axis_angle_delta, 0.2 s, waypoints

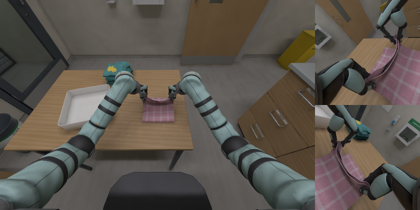R 541 -74 896, -11 10 -99, 95 31 -7, 0, tips 13 28 104, 18 38 104, 3 36 105. L 541 70 897, -12 -10 -99, -94 33 8, 0, tips 14 -27 104, 18 -38 104, 4 -35 104. Base. Head 0 48. Camera 116 0 1401, 60 0 -80, 0 -100 0

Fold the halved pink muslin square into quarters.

right position: 1.0 0.0 -0.8; rotation: -0.21 0.92 0.32 1.4; thumb: 0.4 3.3 -1.7; index: -0.4 -2.2 -1.3; middle: 0.2 -0.9 -0.6
left position: 1.0 0.0 -0.8; rotation: 0.23 0.97 0.04 1.3; thumb: 0.3 -3.3 -1.6; index: -0.4 2.2 -1.4; middle: 0.1 1.0 -0.6
base: 0.0 0.0 0.0
